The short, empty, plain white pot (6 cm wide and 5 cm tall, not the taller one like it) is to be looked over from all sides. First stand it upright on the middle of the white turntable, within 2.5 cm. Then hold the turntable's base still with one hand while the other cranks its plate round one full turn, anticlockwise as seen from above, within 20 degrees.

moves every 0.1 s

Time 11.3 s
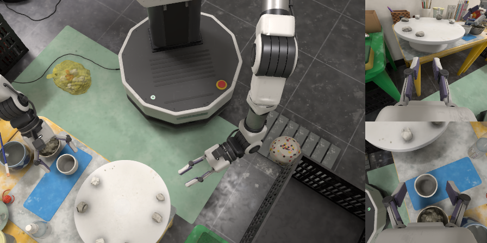C570 R407745315541576450423500436085e361637376 L503751302414521453452500588030e553666356

R501504502
R501504502
R501504501
R501506500
R502514499
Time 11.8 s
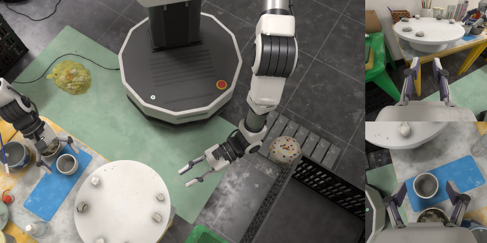C570 R407749315541576450423500436085e364637371 L503751302414521453452500588030e553666356

R503522499
R504522498
R504517499
R502508500
hold
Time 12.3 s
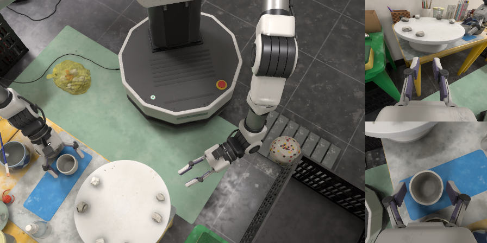C570 R409758314541576450423500436085e374641359 L503751302414521453452500588030e553666356

hold
R500498501500500500470
hold
hold
hold
